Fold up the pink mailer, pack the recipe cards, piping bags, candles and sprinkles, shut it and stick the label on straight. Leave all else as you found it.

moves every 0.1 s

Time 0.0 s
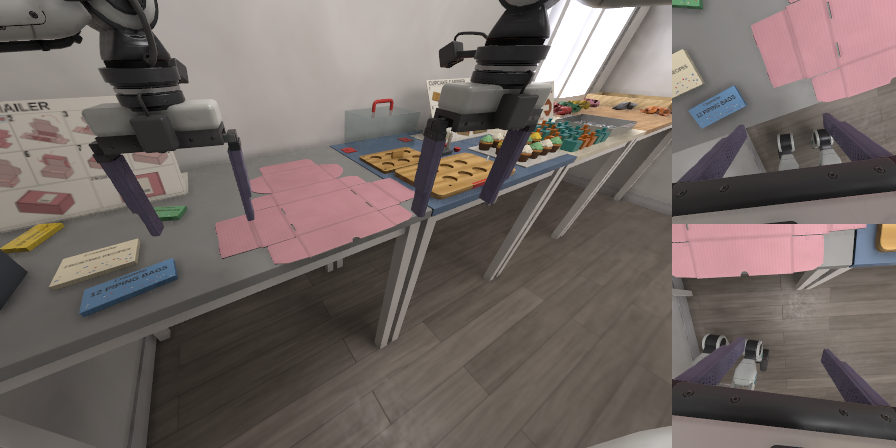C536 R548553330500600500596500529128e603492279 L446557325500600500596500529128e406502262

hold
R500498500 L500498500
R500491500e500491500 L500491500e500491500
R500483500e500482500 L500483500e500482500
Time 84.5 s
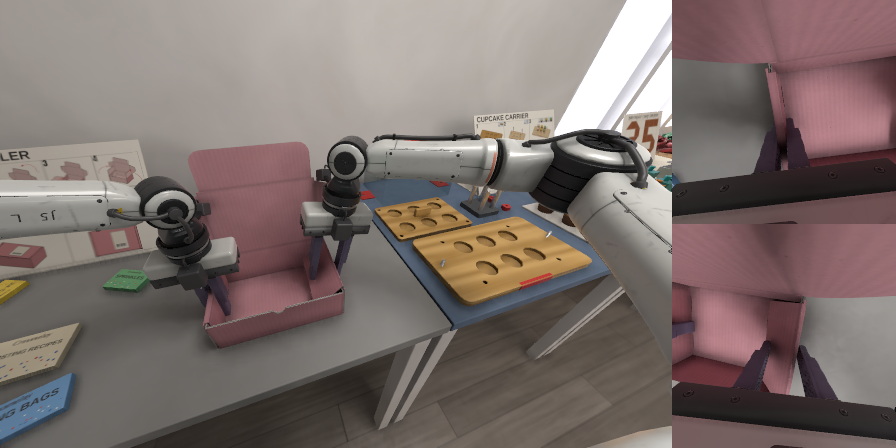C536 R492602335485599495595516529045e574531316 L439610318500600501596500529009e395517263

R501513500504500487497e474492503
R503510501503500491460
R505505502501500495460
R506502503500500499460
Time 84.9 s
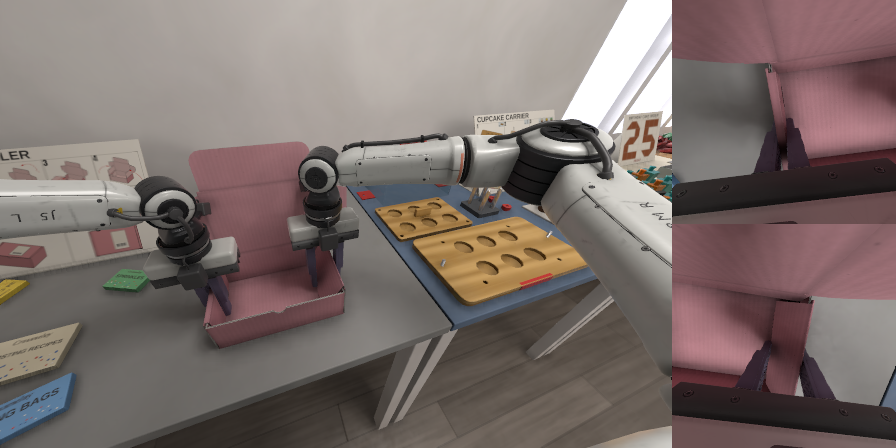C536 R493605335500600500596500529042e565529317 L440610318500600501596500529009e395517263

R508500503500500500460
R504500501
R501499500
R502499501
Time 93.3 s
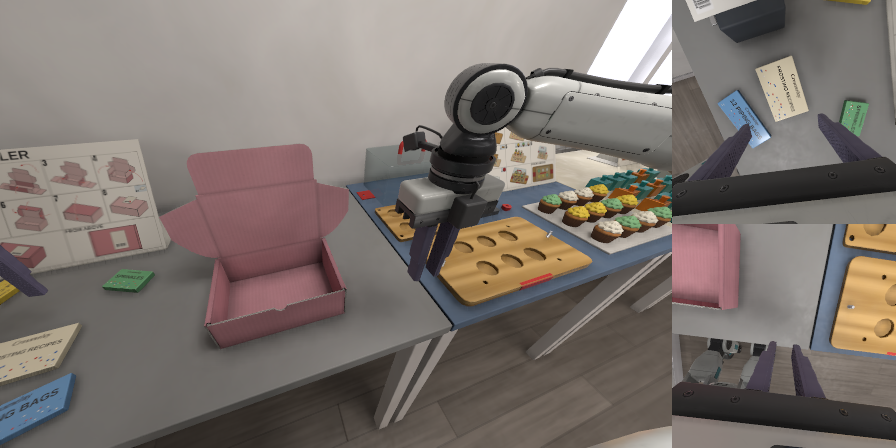C536 R537578316500600500596500528026e608523296 L367586296499600501478499598112e369520220

L470507494499484498500
L490502498
hold
hold
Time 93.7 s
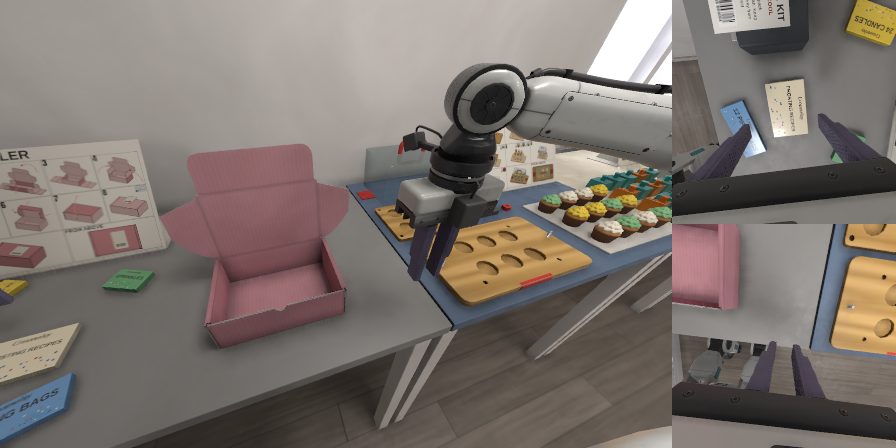C536 R537578316500600500596500528026e608523296 L359588294501600500464501593112e368521220

hold
hold
R500499500
L501499501
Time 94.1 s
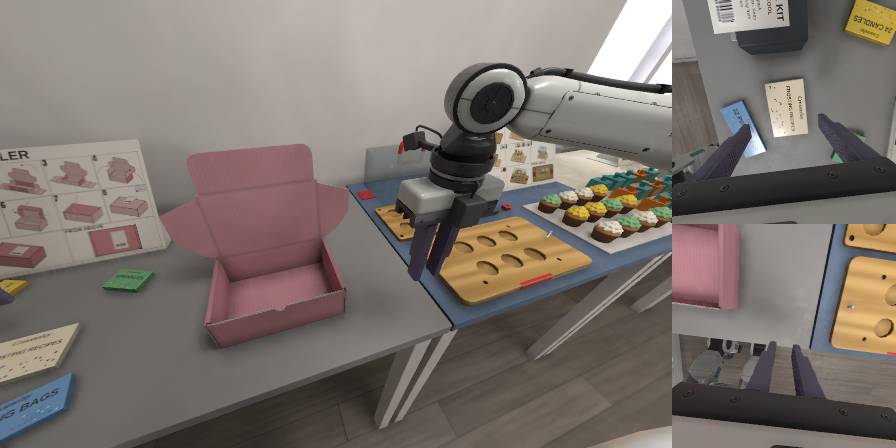C536 R537578316500600500596500528026e608523296 L360588295500600500465500594112e368521220

hold
hold
hold
L497521503
L495542505500501500500
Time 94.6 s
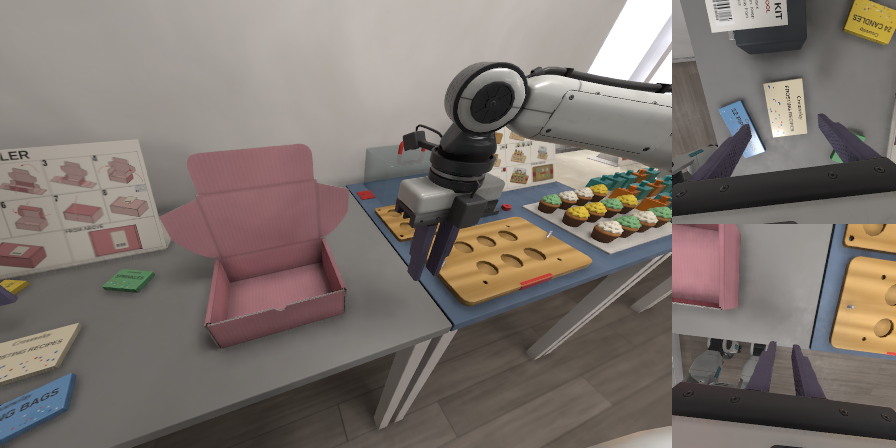C536 R537578316500600500596500528026e608522296 L359591295500600500465500594112e368522221

R500500500 L496551505
L498546503500500500460e497521505
L499531501
L499516500501500501500
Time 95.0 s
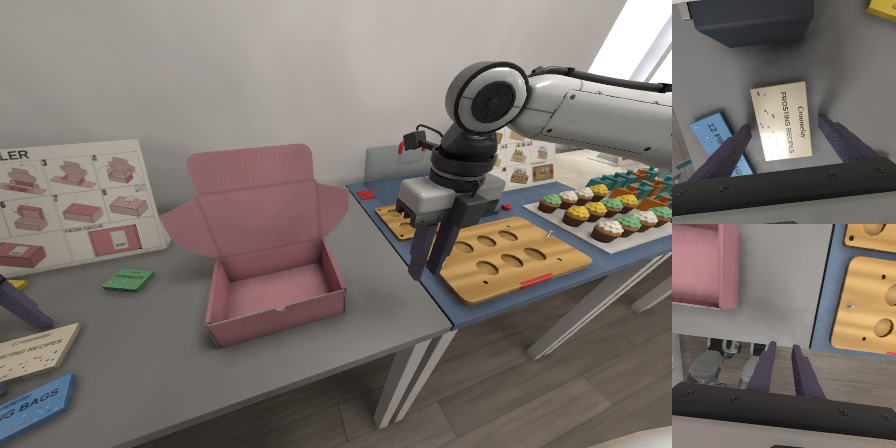C536 R537578316500600500596500528026e608522296 L358610297501600499465501594112e367530224

hold
hold
hold
L500496500
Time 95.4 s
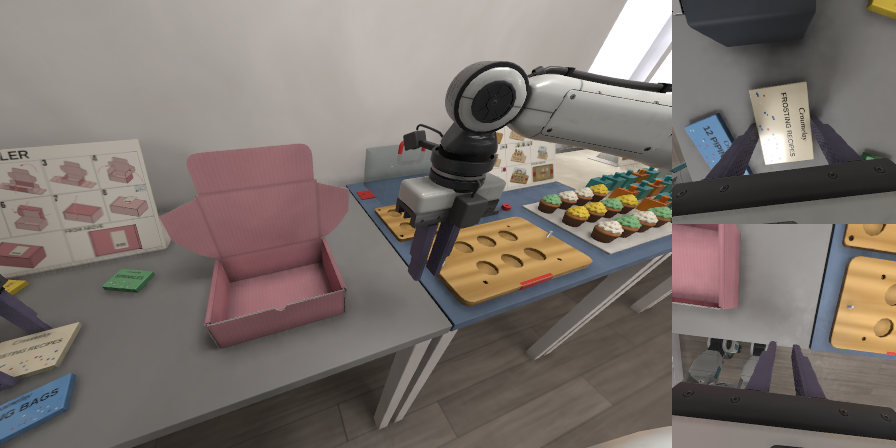C536 R537578316500600500596500528026e608522296 L358611297500600500466500594084e367530223

L501475500
L505454502
L523455505
L541468508499501500500
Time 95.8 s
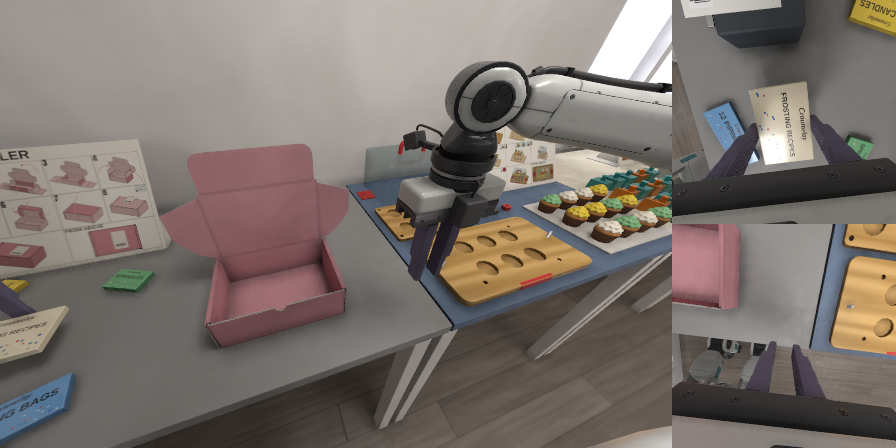C536 R537578316500600500596500528026e608522296 L363596298500600501465499594084e368526223

L551481511e506486511
L556489512500501499500e508485517
L557492512
L557493512500501499500
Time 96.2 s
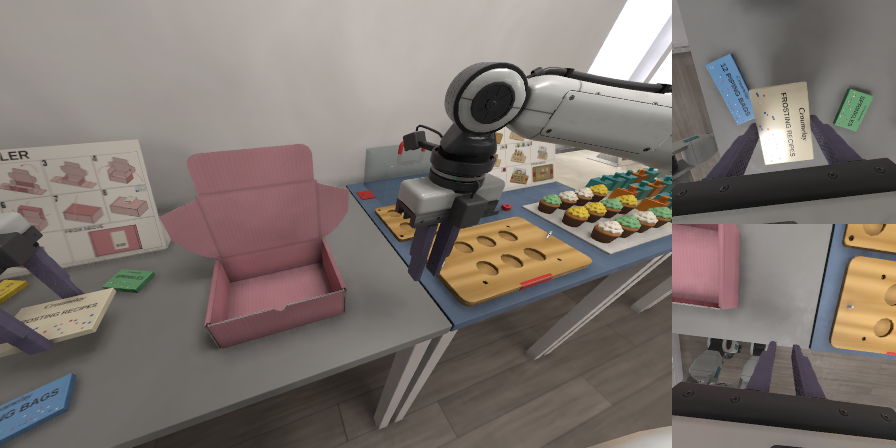C536 R537578316500600500596500528026e608523296 L383591302499600500467500594084e371520229

L557493512
L557493512
L557492512500501499500e519486528
L557492512e522485529
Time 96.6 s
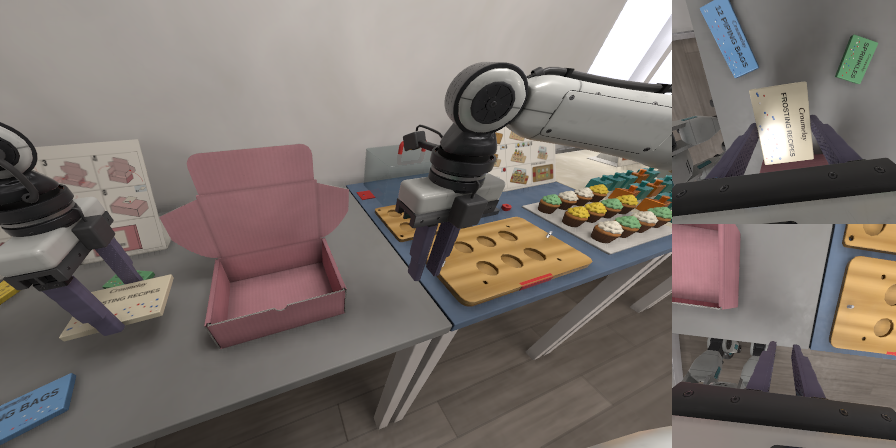C536 R537578316501600500596500528026e608523296 L412587308500600499468500595084e378515241

L556492513e524488529
L556494513500501499500e527490530
L556496515
L556498517501501500500
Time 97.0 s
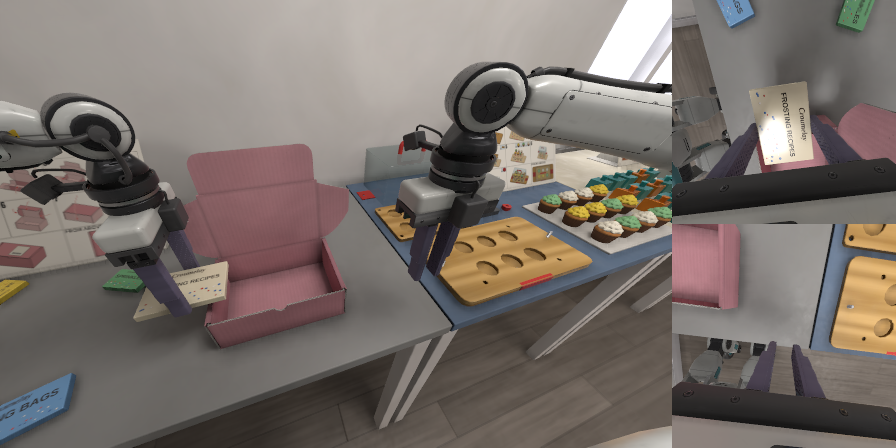C536 R537578316501600500596500528026e608522296 L437584313500600499469501595084e391510255

L555501520501501500500
L554503522
L554504522e544502529
L550504521501501499500e543503524
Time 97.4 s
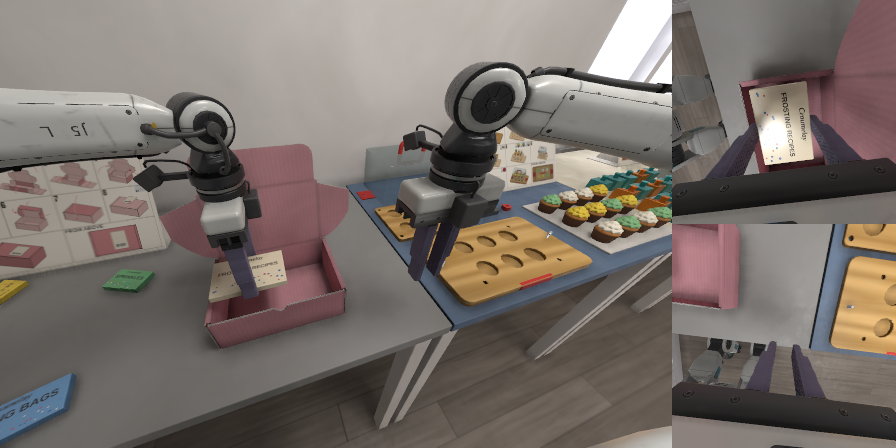C536 R537578316501600500596500528026e608522296 L458585321500600499470501595084e410510269

L530502513e527503514
L509501504
L499499501
hold
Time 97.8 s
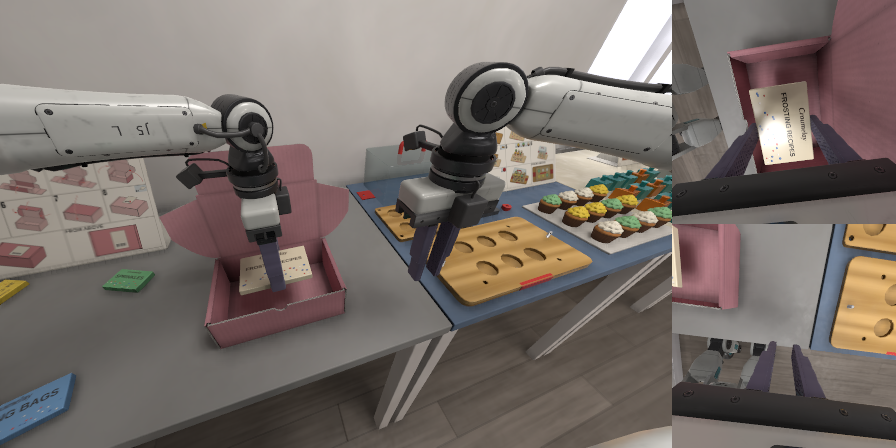C536 R537578316501600500596500528026e608523296 L469586326501600500470500596084e417511273

L500502500
L499514500
L498526500
L498532501
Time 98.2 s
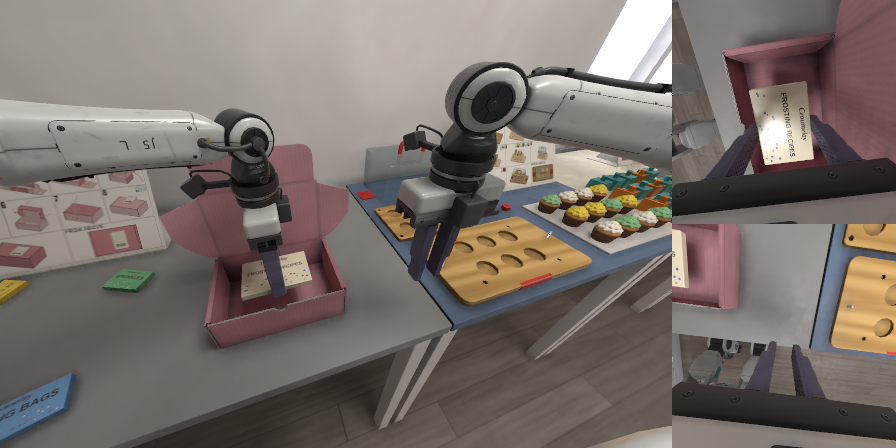C536 R537578316500600500596500528026e608523296 L469592326500600500471500596084e416514274

L499532501
L500532500
L500531499
L500524500
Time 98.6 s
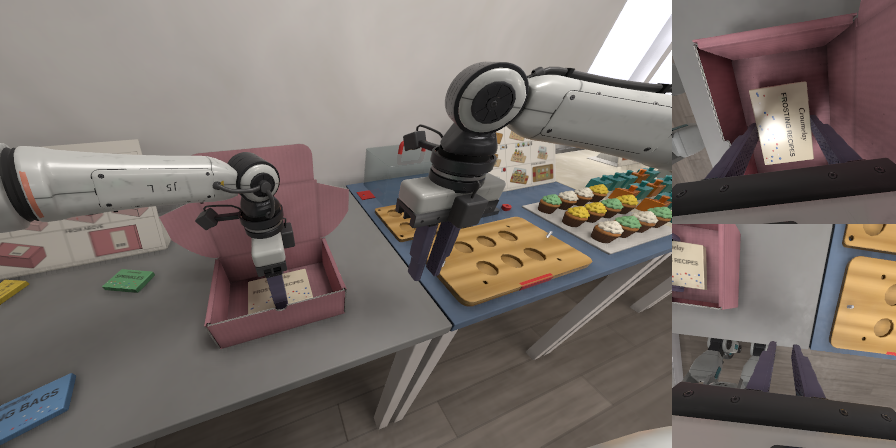C536 R537578316500600500596500528026e608523296 L469606326500600500470500596084e416521276

L499515500500500500514
L499507500
hold
hold
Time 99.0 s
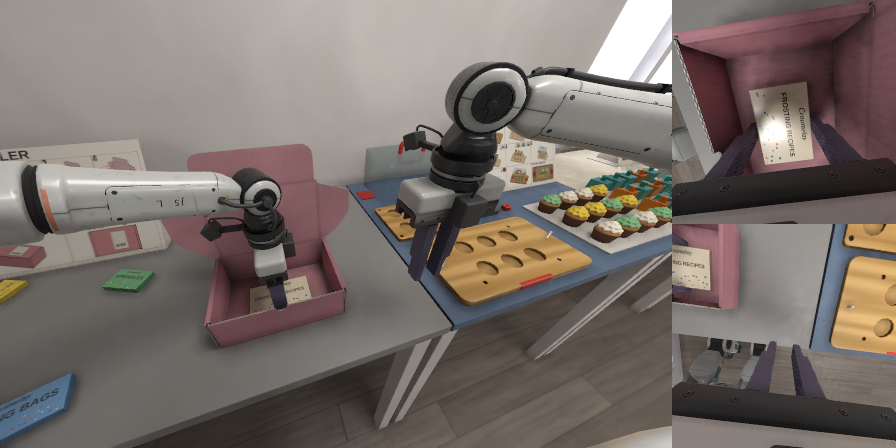C536 R537578316500600500596500528026e608523296 L469611326500600500471501596086e416523276

hold
hold
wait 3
L500497500
L500493500
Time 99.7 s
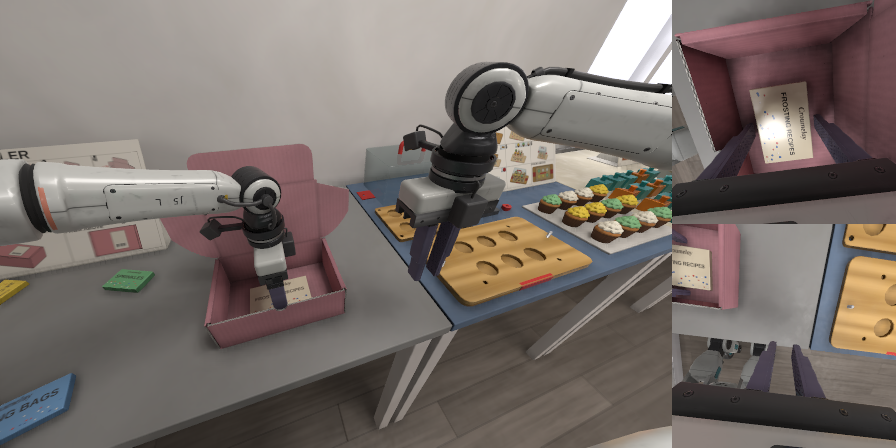C536 R537578316500600500596500528026e608523296 L469610326500600500470500596098e415523276

L500482500
L500471500500500500487e501483495
L498458499
L493451496
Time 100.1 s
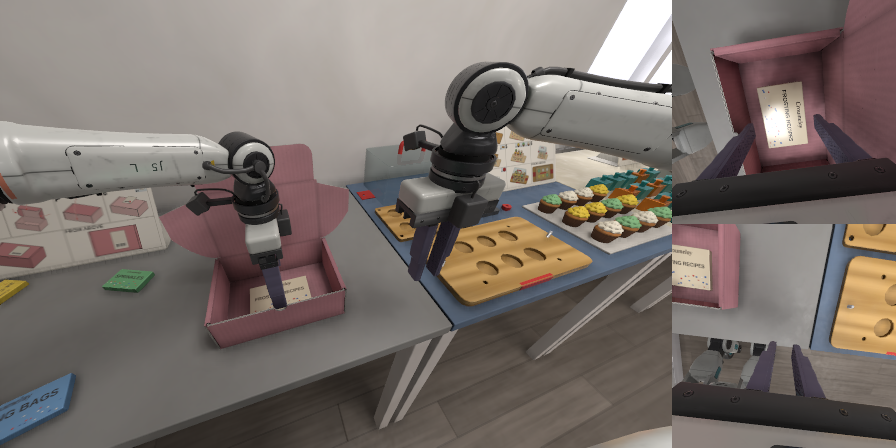C536 R537578316500600499596500528026e608523296 L468594325501600500471500596098e415516274

L476462486499498502500
L459480475498496503500
L450493471498496503500
L449499470498496503500e463493470
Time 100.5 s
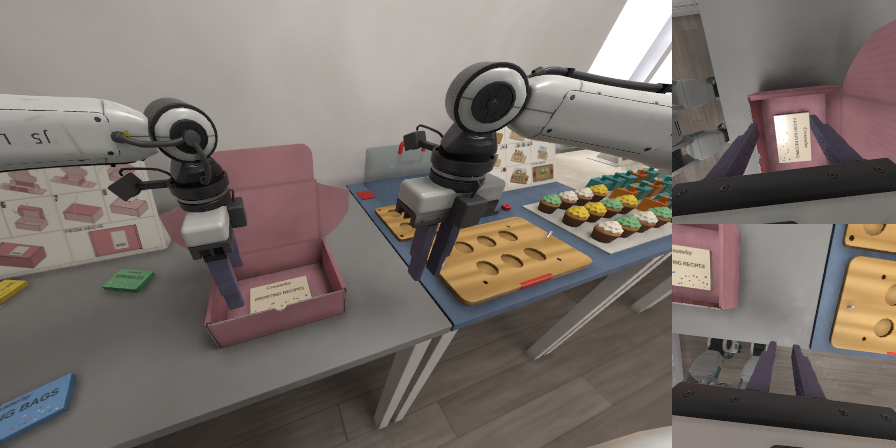C536 R537578316500600499596500528026e608523296 L450586315497600499466500594085e402509264

L449501469498495504500e466495469
L449501469497495504500e467499468
L448502469497495503500e468501466
L448502470498495503500
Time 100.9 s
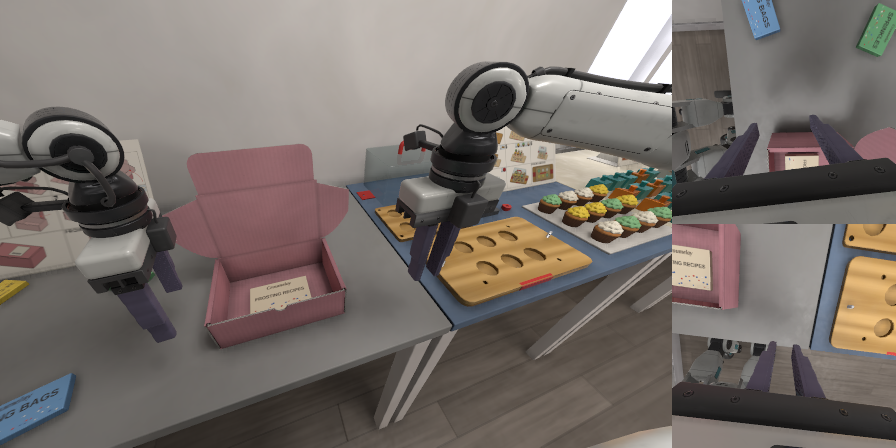C536 R537578316500600499596500528026e608523296 L427587302493600496459501591085e387508249

L449501469498496504500
L449501469497496504500
L449501470497495504500
L449501469498495504500e481511460
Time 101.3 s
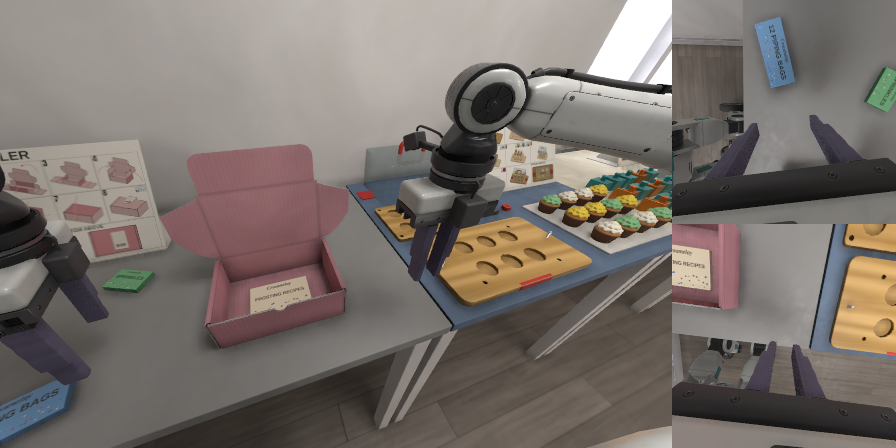C536 R537578316500600499596500528026e608523296 L405587289488599493452501588085e375513232

L448501469498496504500e483512459
L448501470498496504500e485516460
L448501470498495504500e488518462
L452501472498495503500
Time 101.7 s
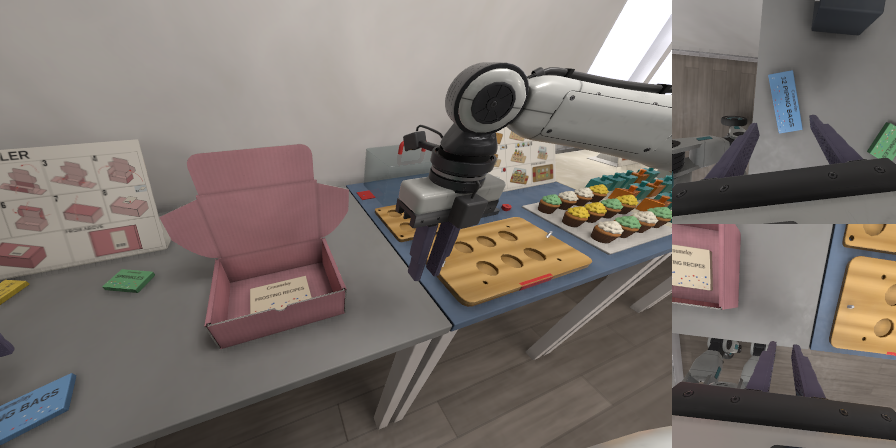C536 R537578316500600499596500528026e608523296 L383587275484598490447500585085e368520213

L471501482498497502500
L490500494
hold
hold
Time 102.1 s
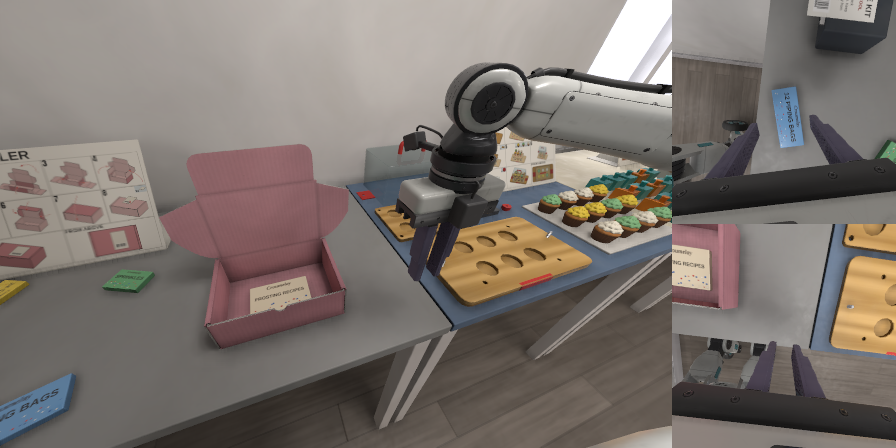C536 R537578316500600499596500528026e608523296 L378587272483598489445500584085e367523208

L495521501
L492542503
L493550502e496519502
L496546501500500501460e496521502
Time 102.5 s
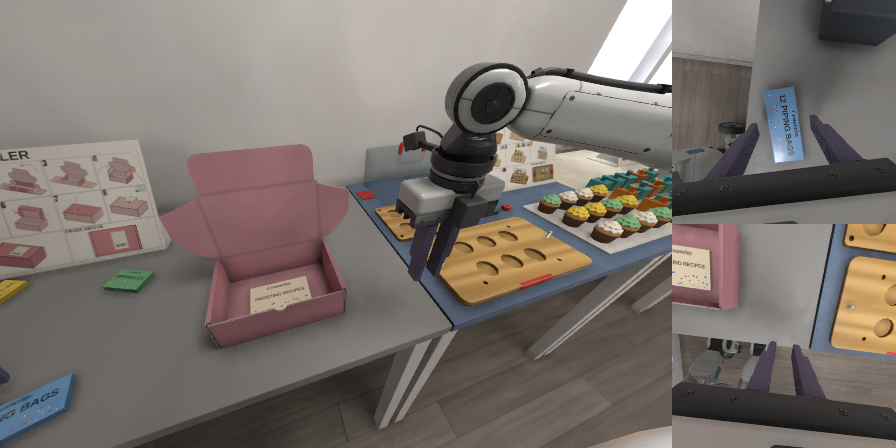C536 R537578316500600500596500528026e608523296 L375605273483598488445501584085e366528210

L498531500
L500515501501500500500
L500505501
hold
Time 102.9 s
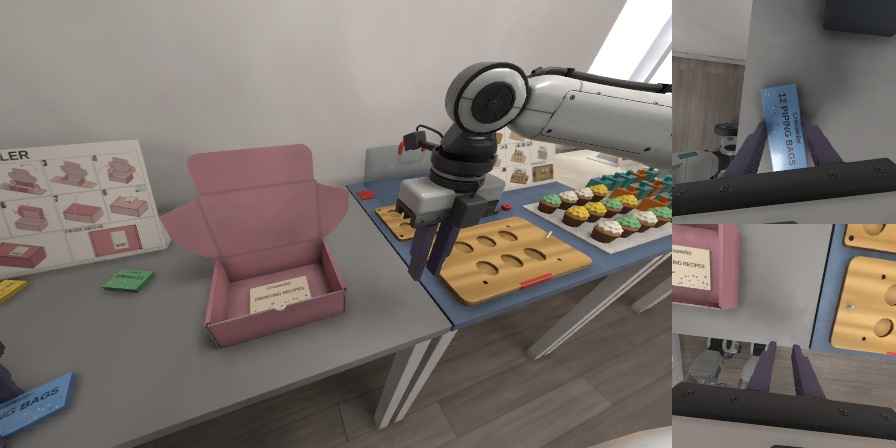C536 R537578316500600500596500528026e608523296 L375611273483598488445500584057e365532210

hold
L500496500
L501475501
L506453503
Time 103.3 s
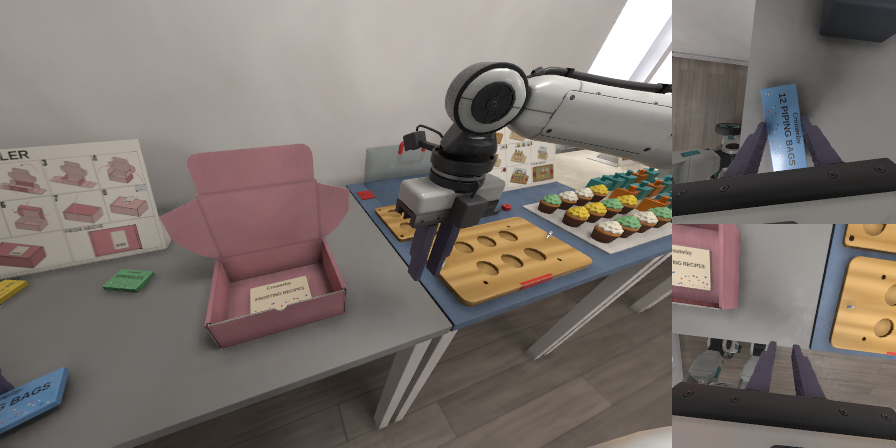C536 R537578316500600500596500528026e608523296 L375603274483598489445500584056e365531210

L522454511500502500500
L538467521499504500500
L547479526499504500500e513473543
L551486528500504500500
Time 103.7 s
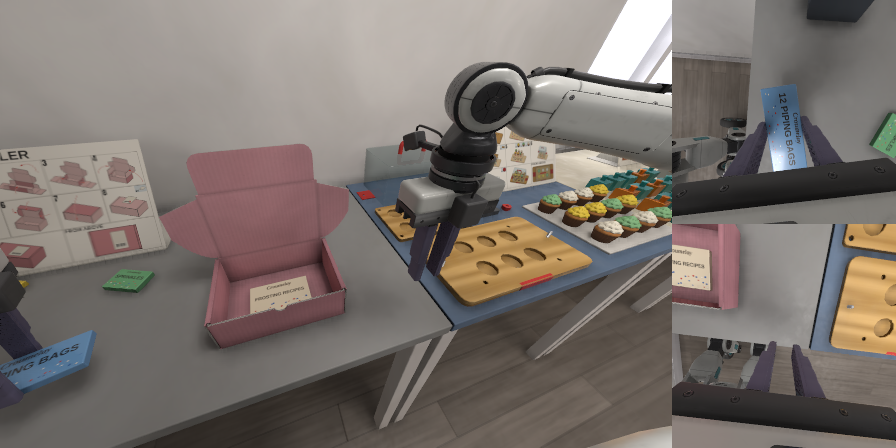C536 R537578316501600500596500528026e608522296 L392590283482598489450500586056e369522221

L552489528500505500500
L553491528500505499500
L553492529501504499500e527483543
L552493529501504499500
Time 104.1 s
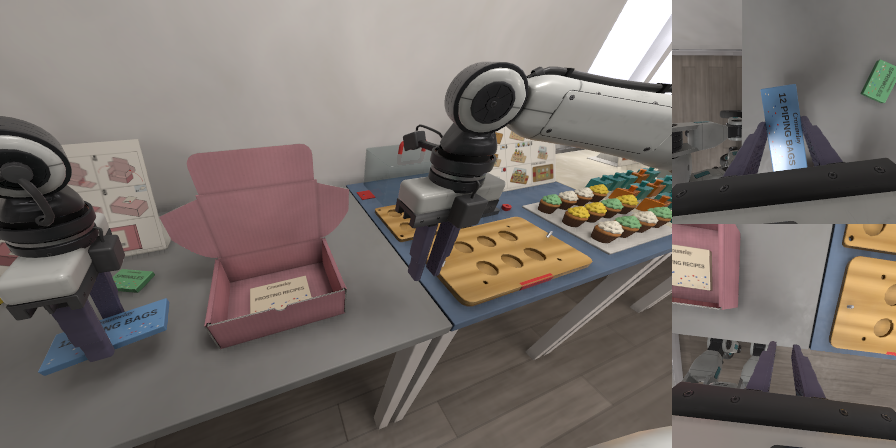C536 R537578316501600500596500528026e608522296 L416586295481598490456500590056e379513242

L552494529501505499500
L553497529500505499500
L553500529500505499500
L553501530501505499500e543497535
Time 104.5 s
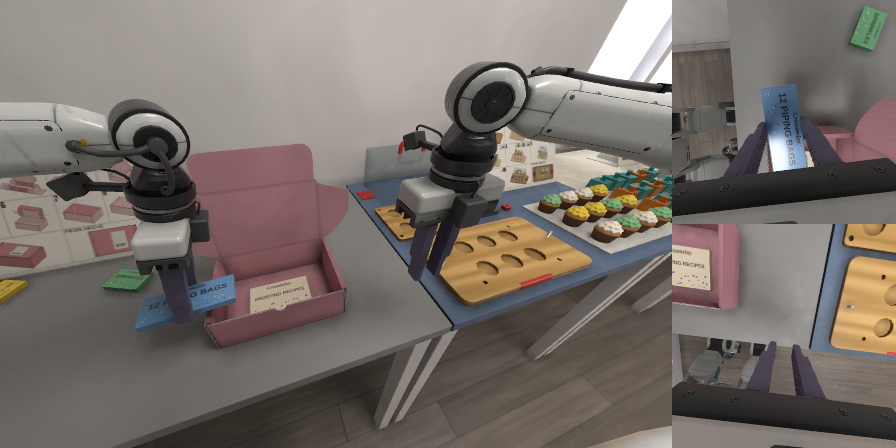C536 R537578316501600500596500528026e608522296 L439585308481598491463501593056e396511260

L553501529501505500500
L553501529501505500500
L552502529501505499500
L548501527501504499500
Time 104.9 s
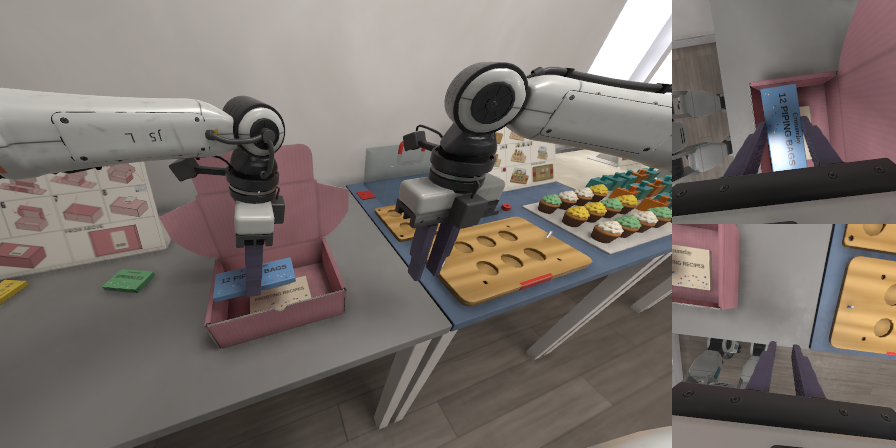C536 R537578316501600500596500528026e608522296 L463585320480598492469502595056e418512274

L530501517501503500500
L509500506
hold
hold
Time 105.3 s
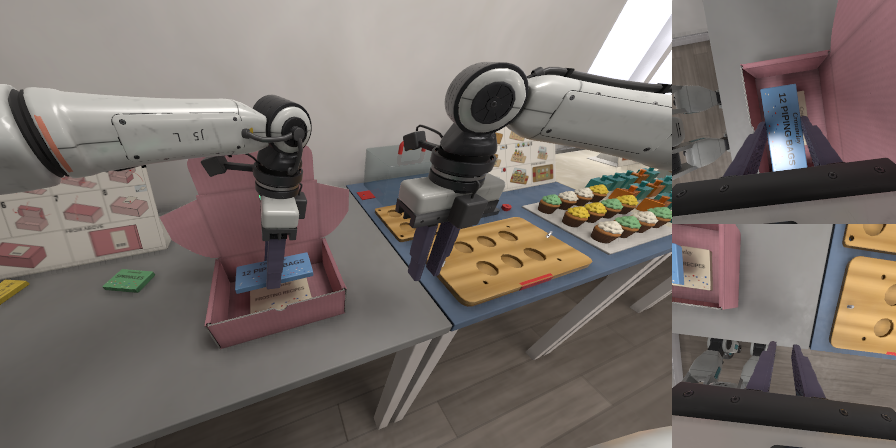C536 R537578316500600500596500528026e608523296 L468586323480598494471501596056e426514277

hold
hold
hold
L499500500
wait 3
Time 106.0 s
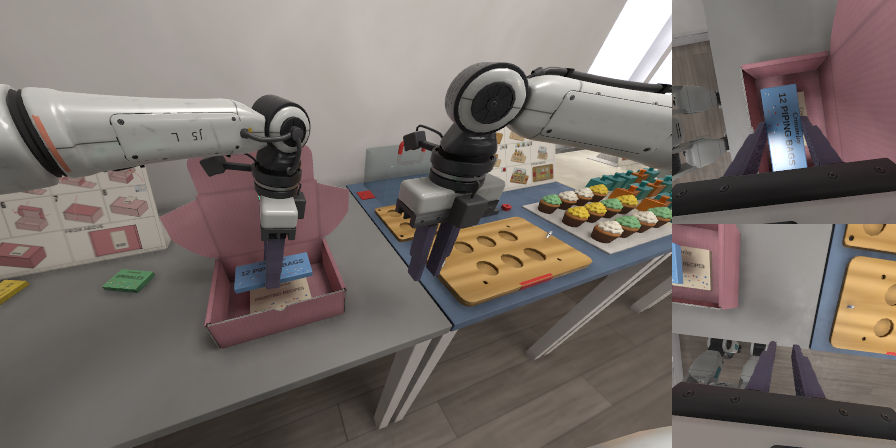C536 R537578316500600500596500528026e608523296 L468585323480598494471501596056e426514277

L500517500
L500535499
L500542499
L501539499
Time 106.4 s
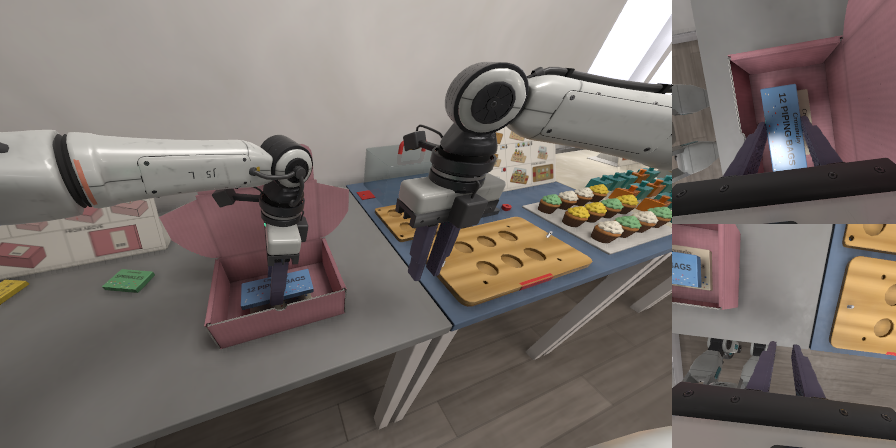C536 R537578316500600500596500528026e608523296 L468600323480598493471501596056e425520278

L501529499
L500517500501500500516
L500507500
hold
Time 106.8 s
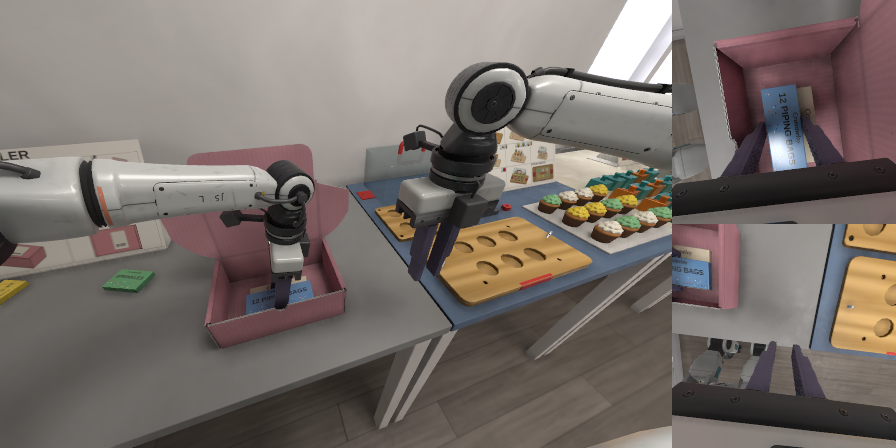C536 R537578316500600500596500528026e608523296 L468607322480598494471500596060e425524280

hold
hold
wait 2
L500497500
L500493500e502493499
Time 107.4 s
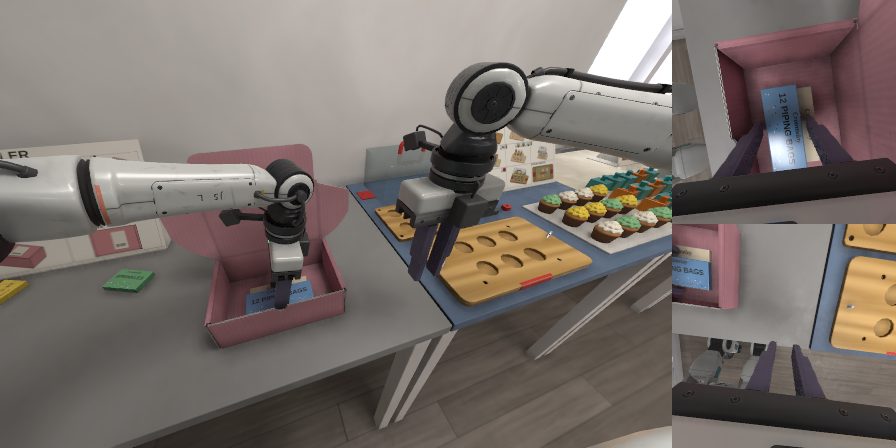C536 R537578316500600500596500528026e608523296 L468606322480598494471500596072e425524279

L500483500
L499471500
L495459496
L489454490500500499500
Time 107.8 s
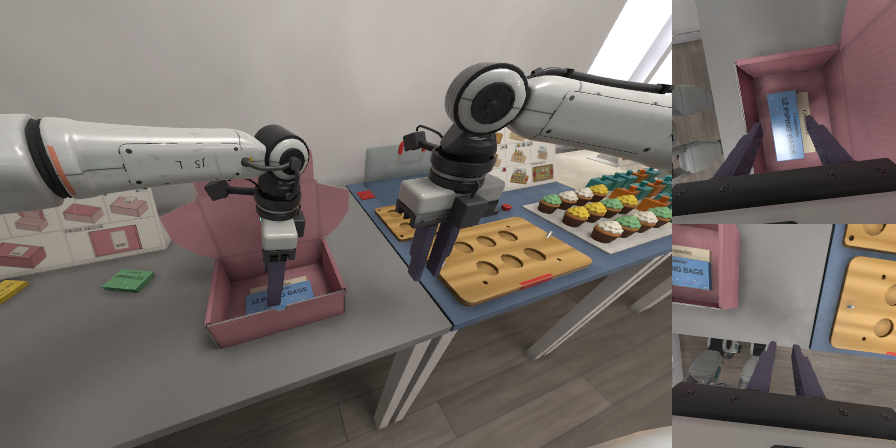C536 R537578316500600499596500528026e608523296 L466591321480598494471500596072e424517277

L475465479500500497500
L463481469501500495500
L458490464501500495500
L457493463501500495500e446495461
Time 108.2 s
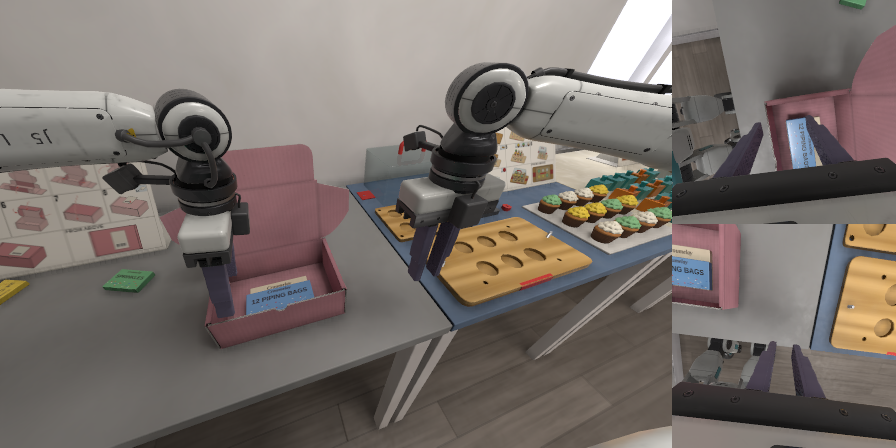C536 R537578316500600499596500528026e608523296 L450583308487599497472499596072e403510265

L457494463500500495500e449499456
L456494462500500495500
L456494462500500495500
L457494463500500496500
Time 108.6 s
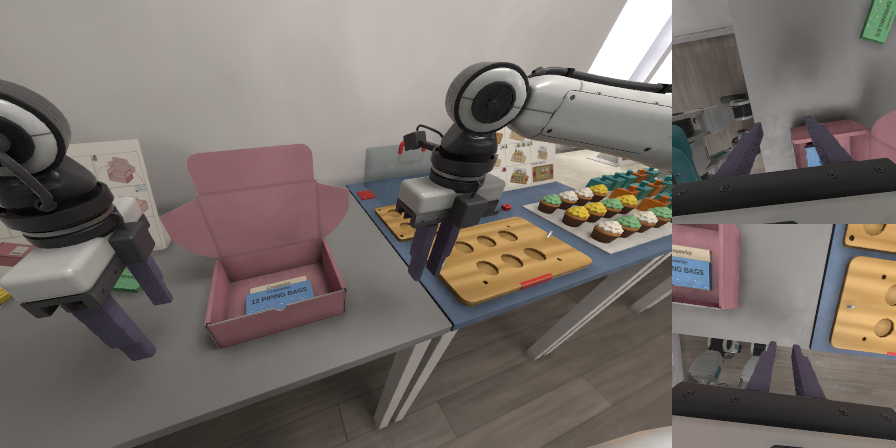C536 R537578316500600499596500528026e608523296 L431580292495600499472499596072e381512244

L457494463500500496500
L459495465500500496500
L475497478500500497500e486511465
L492499492
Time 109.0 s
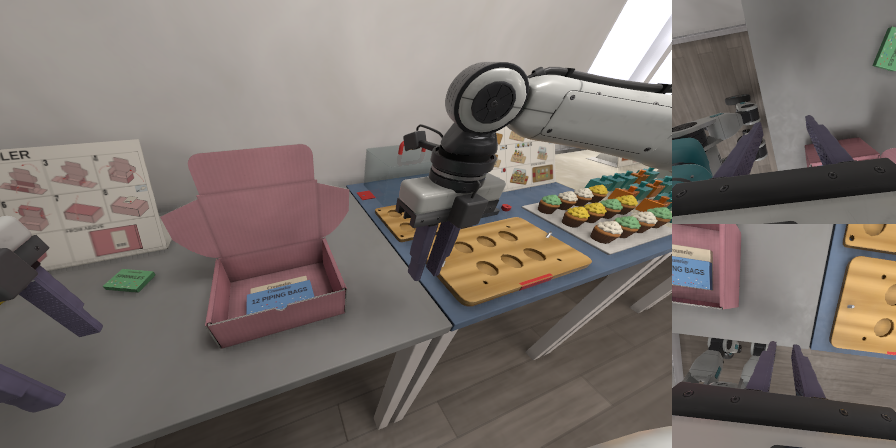C536 R537578316500600500596500528026e609523296 L418578280501600501472499596072e370519222

hold
hold
L499501500
B499500496
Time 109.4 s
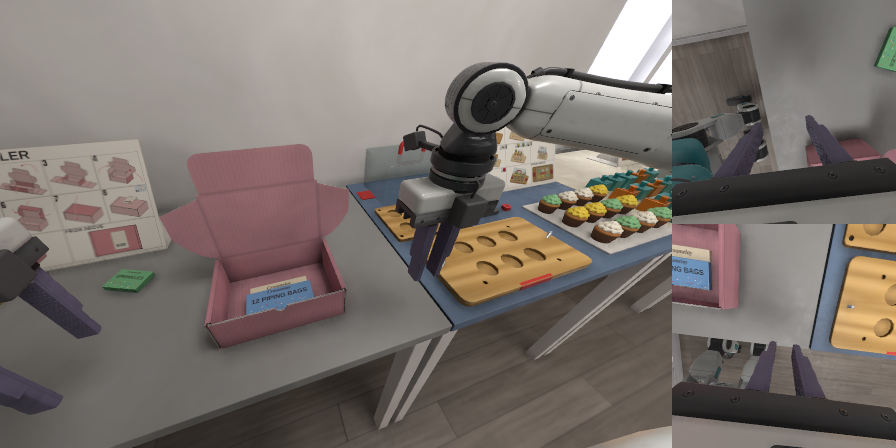C536 R537578316500600500596500528026e608523296 L417578280500600500472500596072e370519222

B498500489
B498500481
B497500473
L500500501 B495500466
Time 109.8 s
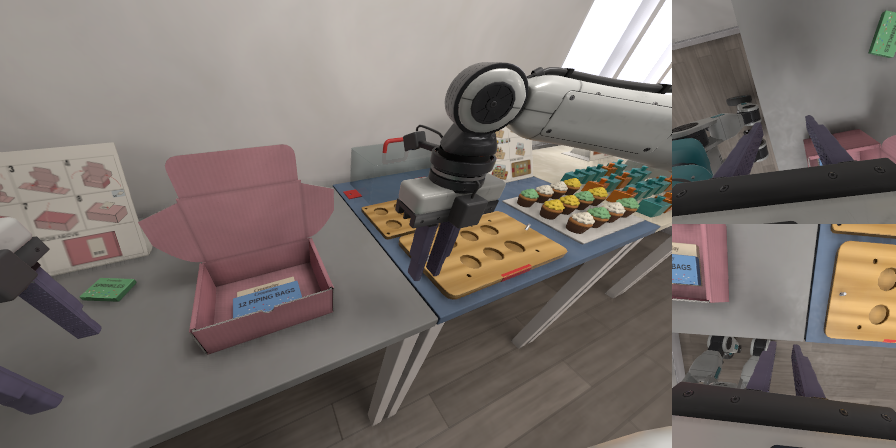C536 R537578316500600500596500528026e608523296 L417578280500600500472500596072e370519222

R501500500 B494500459
B494500452
R501500500 L501500501 B493501446
B492501441
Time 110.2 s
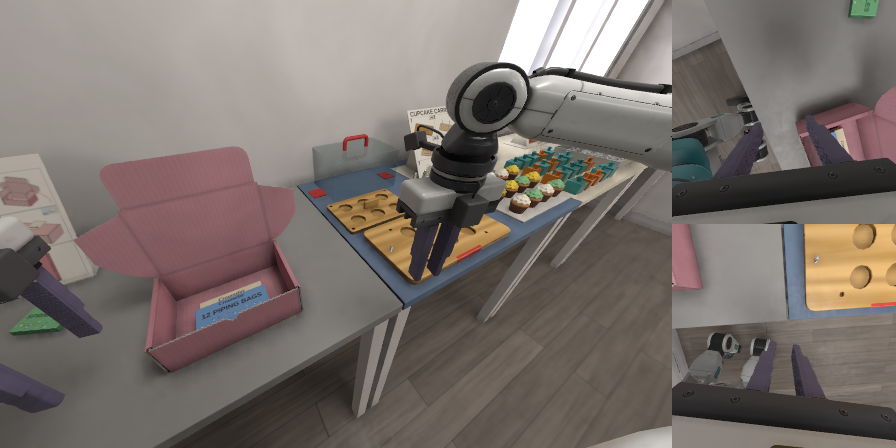C536 R537578316500600499596500528026e606523299 L417578280500600500472500596072e369519220

B491501435
B491500431
B491500427
B490501424
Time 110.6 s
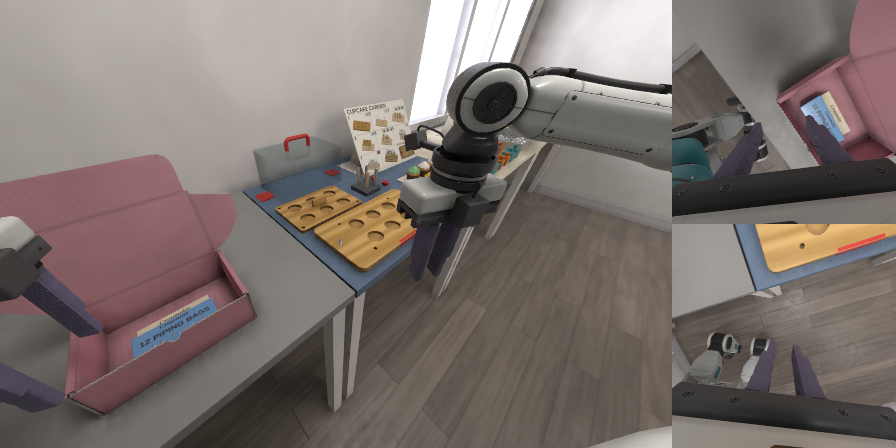C536 R537578316500600500596500528026e606523299 L417578280500600500472500596072e369519219

B489501421
R500500499 B489501420
B489501419
B489501418
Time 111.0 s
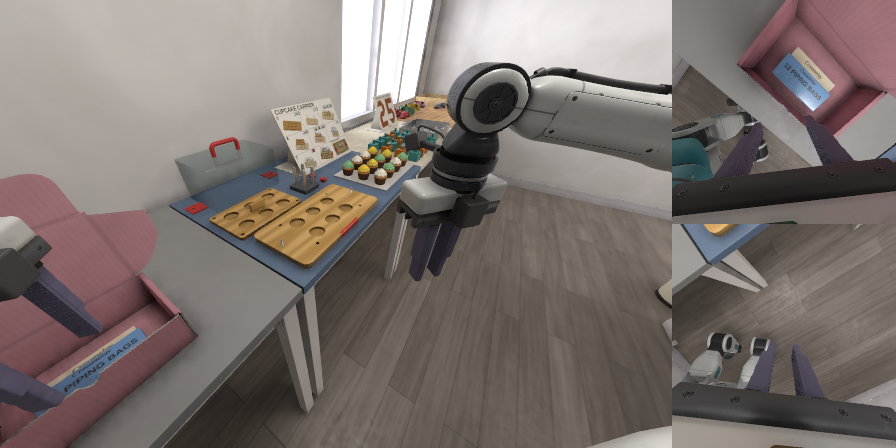C536 R537578315500600500596500528026e606523300 L417578280500600500472500596072e369519219

B490501419
B490501421
R500500500 B490500423
B490500425
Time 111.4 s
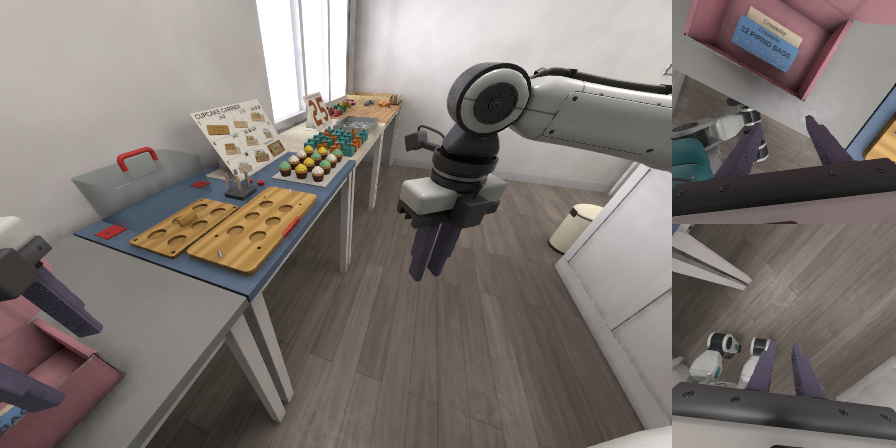C536 R537578315500600500596500528026e606523299 L417578280500600500472500596072e369519219

B490501429
B491501433
B492501438
B493500444
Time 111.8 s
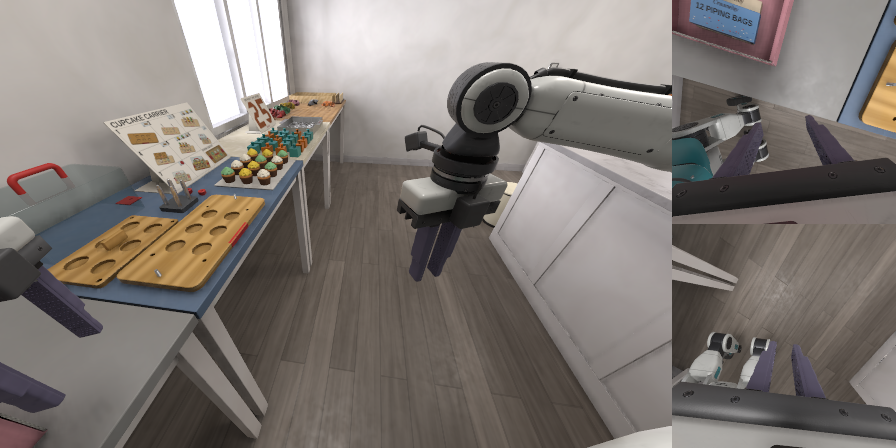C536 R537578315500600500596500528026e607523298 L417578280500600500472500596072e369519220

B493500450
B494500456
R499500500 B495500462
B496500470
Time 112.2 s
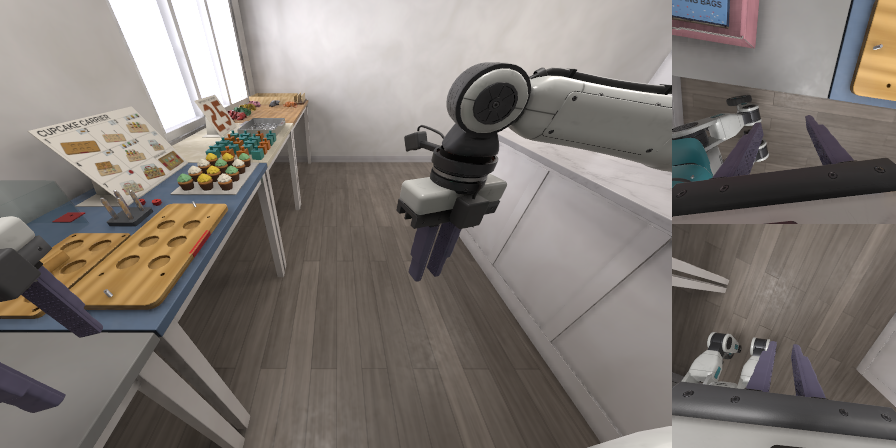C536 R537578316500600500596500528026e609523296 L417578280500600500472500596072e370519223

L499500500 B497500478
L499500499 B498500485
R499500500 B499500493
B496500498
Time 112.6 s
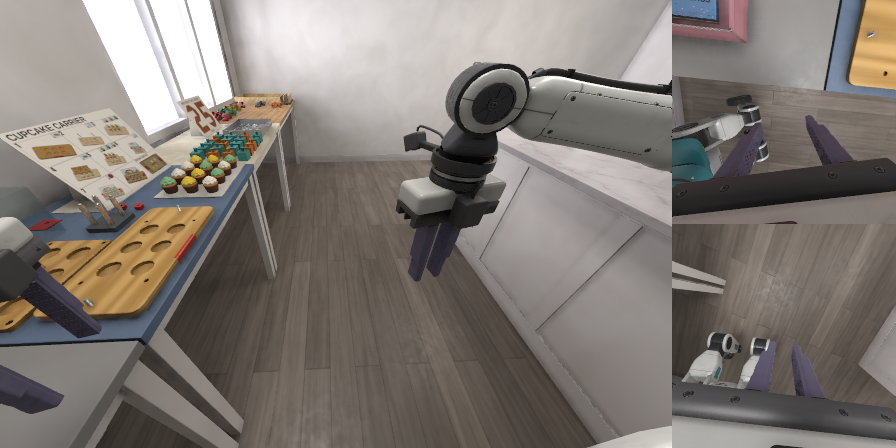C536 R537578316500600500596500528026e608523296 L417578280500600500472500596072e370519222

B485500500
B471500500
B459500500
B449500500
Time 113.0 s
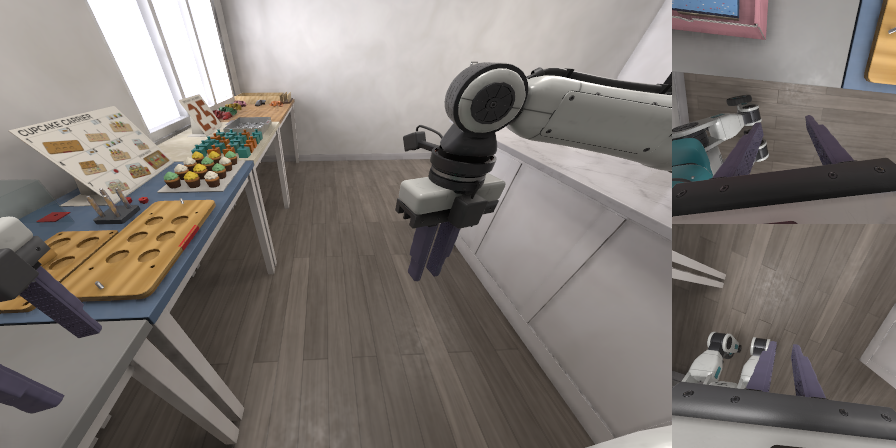C536 R537578315500600499596500528026e608523296 L417578280500600500472500596072e370519222

B443500500
B440500500
R500499500 B440500500
B443500500
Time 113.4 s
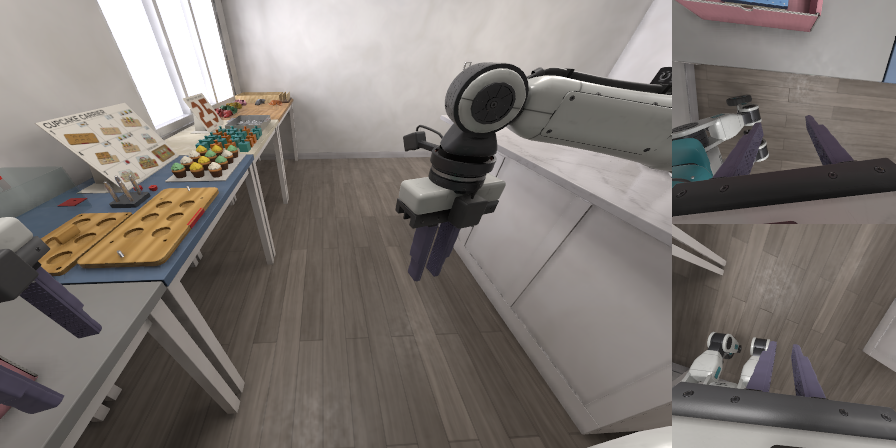C536 R537578316500600500596500528026e607523299 L417578280500600500472500596072e369519226

B450500500
B460500500
B471500500
B484500500
